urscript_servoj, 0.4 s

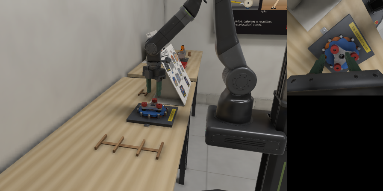R joints -6 26 109 0 45 129, 428 -26 110, 0 -1 -100, -84 54 0, 54. Torso joints 485. Base. Camera 184 1013 494, 26 -90 -35, -96 -27 0
servoj([-0.1115, 0.4538, 1.9033, -0.0079, 0.7863, 2.2555])
rq_move(130)
set_torso([0.485])
set_base([0.000, 0.000, 0.0000])

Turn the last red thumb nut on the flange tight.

servoj([-0.1620, 0.3705, 1.8068, -0.0072, 0.9659, 2.3061])
rq_move(57)
set_base([0.000, 0.000, 0.0002])
